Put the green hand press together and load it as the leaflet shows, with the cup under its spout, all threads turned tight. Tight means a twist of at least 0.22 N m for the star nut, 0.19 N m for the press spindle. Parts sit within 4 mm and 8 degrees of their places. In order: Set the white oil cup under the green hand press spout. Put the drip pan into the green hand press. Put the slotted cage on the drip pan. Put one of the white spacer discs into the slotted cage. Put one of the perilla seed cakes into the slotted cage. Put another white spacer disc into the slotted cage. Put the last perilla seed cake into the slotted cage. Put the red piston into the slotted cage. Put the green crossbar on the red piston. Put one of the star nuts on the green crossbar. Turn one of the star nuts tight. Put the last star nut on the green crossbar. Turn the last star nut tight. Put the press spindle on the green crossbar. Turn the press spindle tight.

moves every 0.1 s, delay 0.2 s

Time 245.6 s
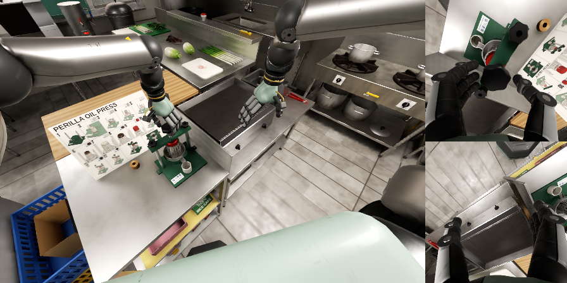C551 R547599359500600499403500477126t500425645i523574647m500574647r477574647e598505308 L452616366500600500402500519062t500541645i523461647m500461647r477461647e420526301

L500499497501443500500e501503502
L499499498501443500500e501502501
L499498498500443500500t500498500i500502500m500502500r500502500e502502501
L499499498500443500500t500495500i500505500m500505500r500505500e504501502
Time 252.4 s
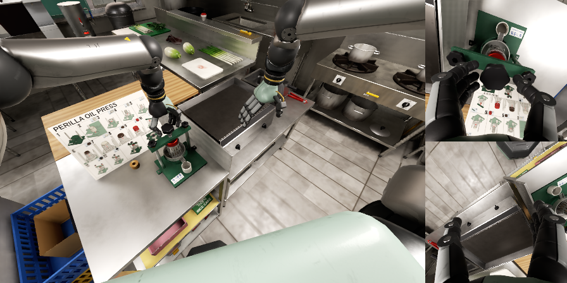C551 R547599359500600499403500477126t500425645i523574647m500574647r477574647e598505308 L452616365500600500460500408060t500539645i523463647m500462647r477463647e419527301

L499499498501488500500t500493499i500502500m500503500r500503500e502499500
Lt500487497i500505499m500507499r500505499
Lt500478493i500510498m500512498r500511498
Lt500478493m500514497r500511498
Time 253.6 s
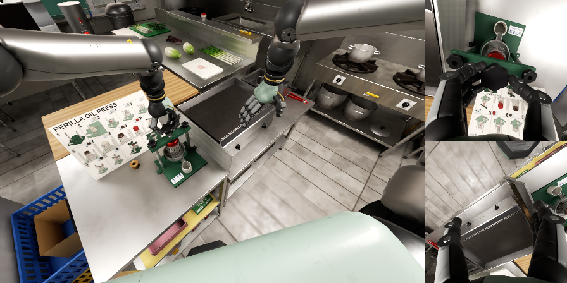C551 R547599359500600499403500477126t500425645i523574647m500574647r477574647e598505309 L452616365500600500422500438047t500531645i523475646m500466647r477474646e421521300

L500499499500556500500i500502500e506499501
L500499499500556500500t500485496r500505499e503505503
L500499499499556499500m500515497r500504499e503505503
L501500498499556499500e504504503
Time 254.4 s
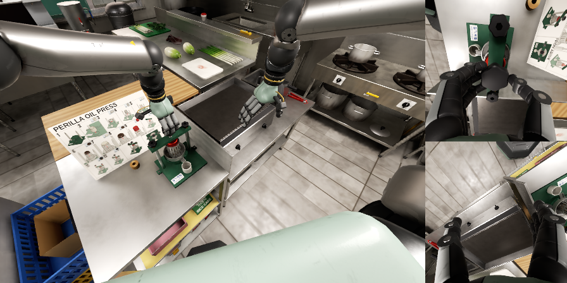C551 R547599359500600499403500477126t500425645i523574647m500574647r477574647e598505308 L452616366500600500449500586048t500531645i523475646m500466647r477474646e423519299

L501499496500556500500e503503502
L501499496499556500500e503504502
L500500496499556499500t500485496e503503502
L500500496499555499500e502502501
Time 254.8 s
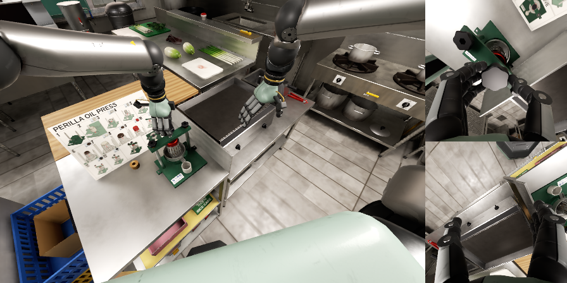C551 R547599358500600499403500477126t500425645i523574647m500574647r477574647e598505308 L453617366500600500531500595048t500531645i523475646m500466647r477474646e423519299

L499499495500556500500e502503502
L499499495500555500500e502504502
L499500495499555500500e504503502
L498499496499556500500e504501501
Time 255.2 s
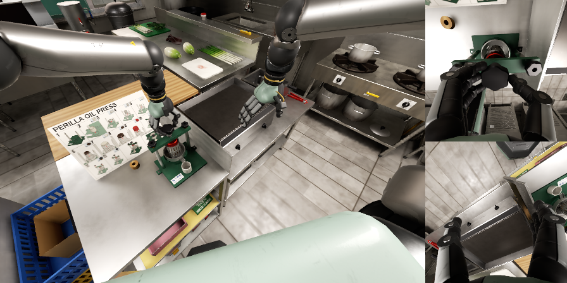C551 R547599358500600499403500477126t500425645i523574647m500574647r477574647e598505308 L453617366500600500592500540048t500531645i523475646m500466647r477474646e423519299

L498499496500555500500
L498499496500552500500
L497499496499542500500
L497499497499529500500t500489497m500510498r500503499
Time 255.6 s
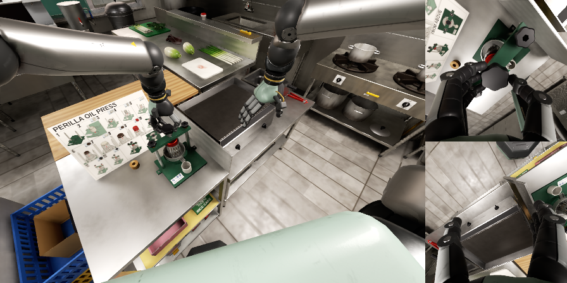C551 R547599358500600499403500477126t500425645i523574647m500574647r477574647e598505308 L453617366500600500591500459048t500531645i523475646m500466647r477474646e425516299

L497499497500514500500t500497500i500501500m500503500r500501500
Lt500501500i500499500m500499500r500499500
hold
L498499498500498500500t500501500i500499500m500499500r500499500
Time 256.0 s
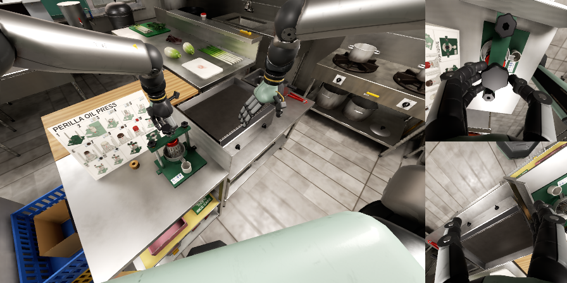C551 R547599359500600499403500477126t500425645i523574647m500574647r477574647e597505308 L453617365500600500576500436050t500532645i523475646m500465647r477474646e426514298

Li500498500m500499500r500498500
L499500498500493500500t500503500i500496500m500497500r500496500
L499500498500472500500t500507500i500489500m500494500r500490500
L499500499500452500500t500510499i500488500m500494499r500490500
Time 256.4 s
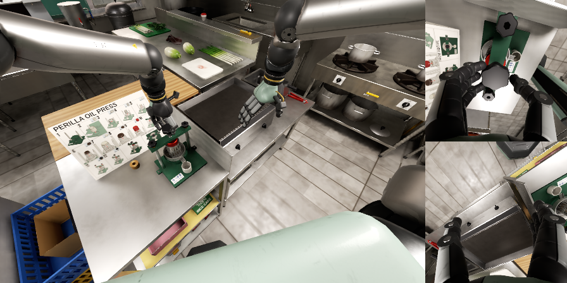C551 R547599359500600499403500477126t500425645i523574647m500574647r477574647e598505308 L453617365500600500580500440053t500534645i523473646m500463647r477472646e426515299

L499499499500444501500t500506500m500496500r500491501e490523507
L499499498500443501500t500503500m500499499
L499500498500444500500m500501500
L499499499500444501500t500499500m500503500r500499500e500512504
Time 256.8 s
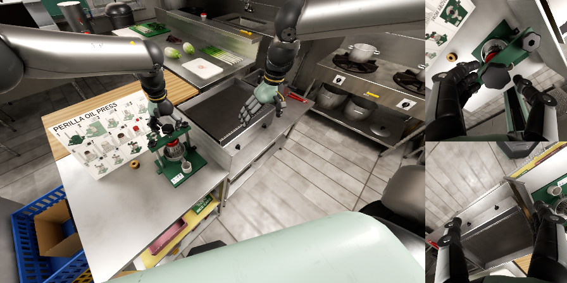C551 R547599359500600499403500477126t500425645i523574647m500574647r477574647e598505308 L453617365500600500599500515065t500541645i523462646m500458647r477462647e421523301

L500499498500444501500
L500499498501443501500e499511503
L499500499500442501500e501506501
L498499499500442500500e503501501
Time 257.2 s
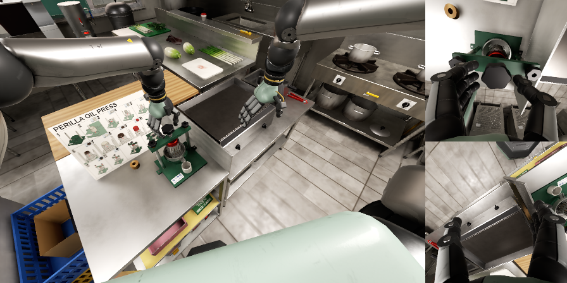C551 R547599359500600499403500477126t500425645i523574647m500574647r477574647e598505308 L453617366500600500553500585062t500541645i523461646m500461647r477461647e419527302

L499499498500444500500e502501501
L499499498500444501500e503502501
L499499498500443501500e504501501
L499499498501443501500e502502501
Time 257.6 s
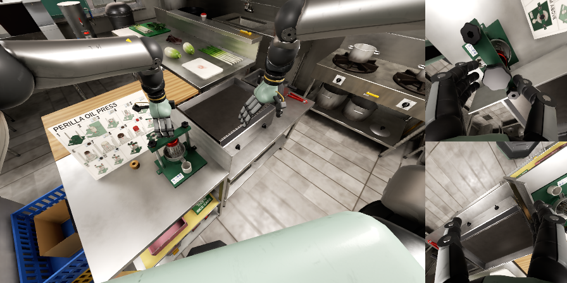C551 R547599359500600499403500477126t500425645i523574647m500574647r477574647e598505308 L452617366500600500468500595062t500541645i523461646m500461647r477461647e420527302

L499499498501443500500e502500501
L499500498500443500500e503501501
L498499498500443500500e502504502
L499499497500443500500e502503502
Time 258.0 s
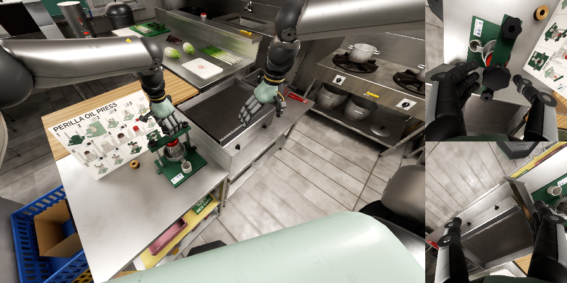C551 R547599359500600499403500477126t500425645i523574647m500574647r477574647e598505308 L452617366500600500407500537062t500541645i523461646m500461647r477461647e419527302

L499499497500443501500e503501501
L499499498500443501500e503502501
L500499498501443500500e501502501
L500500498501443500500t500498500i500502500m500502500r500502500e501502501
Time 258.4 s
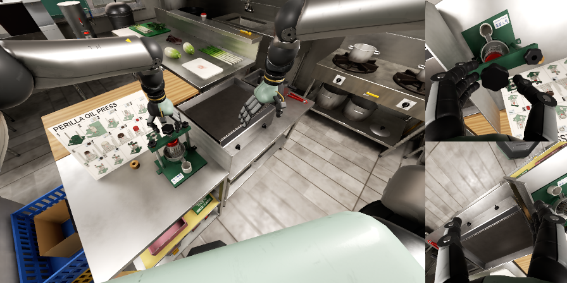C551 R547599359500600499403500477126t500425645i523574647m500574647r477574647e598505308 L452617365500600500412500452062t500541645i523461646m500461647r477461647e419527302

L499499498500443501500t500494500i500505500m500506500r500506500e504501501
L499499498500449500500t500491500i500509500m500509500r500509500
L500499498500469500500t500496500i500502500m500502500r500502500e502503501
L499500498500488500500t500493499i500503500m500503499r500503499
